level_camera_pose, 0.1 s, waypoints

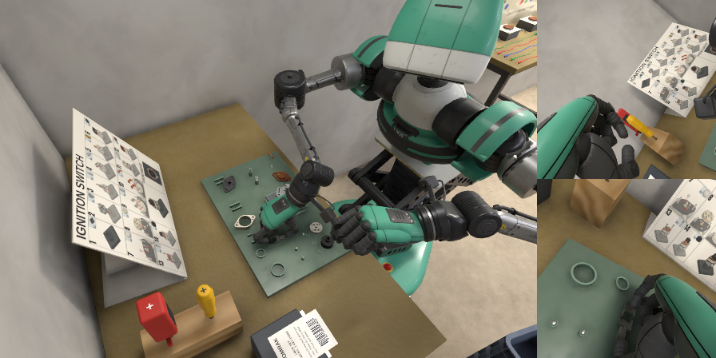R 24 733 448, 2 100 -4, -94 0 -33, 28, tips 16 17 107, 16 77 108, 6 44 70, -10 40 62, -21 39 56. L 135 517 300, -59 79 -18, 81 57 -15, 2, tips 18 -34 106, 18 -60 108, 6 -44 75, -10 -40 66, -22 -39 59. Base. Camera 745, 0 74 67, 100 0 0
R506683362502600496406500467028t500500500i500500500m500500500r500500500l500500500 L534629325441579482581557485002t500500500i500500500m500500500r500500500l500500500 B500500500

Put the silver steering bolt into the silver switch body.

R506680362502600496405500468013t500507498i501493498m500500497r500501497l500501498 L534629325441579483581557485002
